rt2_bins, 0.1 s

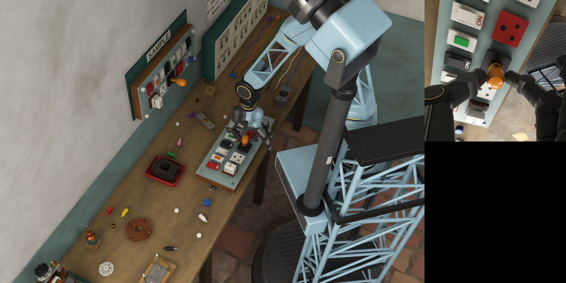R 343 288 899, 0 0 -100, -41 -91 0, 24, tips 0 -25 175, 30 95 176, 0 23 178, -30 96 176. Camera -798 734 2347, 61 -17 -77, -26 -97 1

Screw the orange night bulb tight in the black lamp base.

0 128 128 128 128 128 128 213 128 127 128 128 128 128 128 129 128 128 128 128
